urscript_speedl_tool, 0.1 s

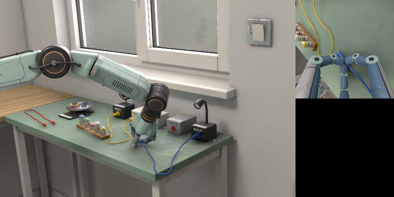R -75 589 1500, -33 80 49, 46 59 -66, 3, tips 0 -10 130, 9 4 132, -9 3 133. Base. Camera 601, -2 27 96, 100 6 0

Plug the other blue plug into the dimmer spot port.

speedl(in_tool([0.035, -0.073, -0.038, 0.09, 0.38, 0.32]), a=5)
rq_move(255)
set_thumb([0.000, 0.015, -0.007])
set_index([-0.011, -0.010, -0.007])
set_middle([0.000, 0.000, 0.000])
set_base([0.000, 0.000, 0.00])
